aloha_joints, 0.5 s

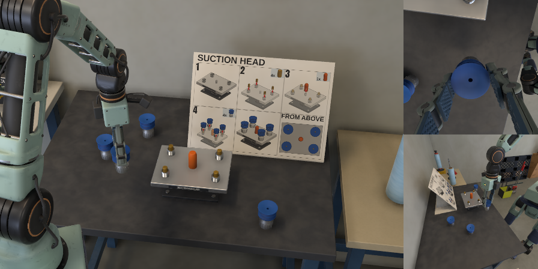R joints 34 21 0 119 0 40 -122, 375 -226 984, 0 0 -100, -100 1 0, 49. Torso joints 411. Base. Camera -705 -160 1930, 74 -20 -64, -26 -97 0
[0.587, 0.369, 0.008, 2.072, -0.004, 0.705, -2.137, 0.36, 0.411, 0.000, 0.000, 0.000]

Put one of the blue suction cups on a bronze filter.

[0.988, 0.458, 0.224, 1.887, -0.141, 0.820, -3.002, 0.29, 0.411, 0.000, 0.000, 0.000]
